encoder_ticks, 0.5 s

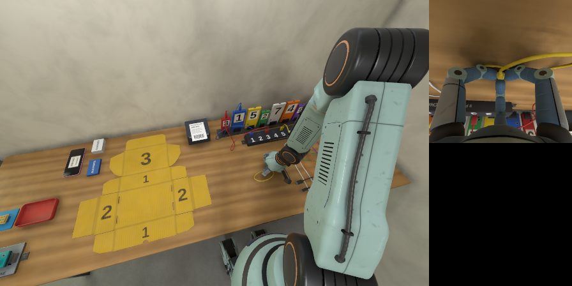R joints 27 35 134 -54 -14 -37, 339 -151 781, 25 3 -97, 39 91 13, 10, tips 0 -14 132, 11 8 131, -9 5 130. Torso joints 270. Base. Camera 43 193 1509, 56 -14 -82, -24 -97 0
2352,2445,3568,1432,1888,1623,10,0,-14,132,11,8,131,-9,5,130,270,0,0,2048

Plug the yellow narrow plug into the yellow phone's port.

2339,2393,3586,1423,1924,1631,0,0,-12,130,8,5,129,-7,4,130,270,0,0,2048
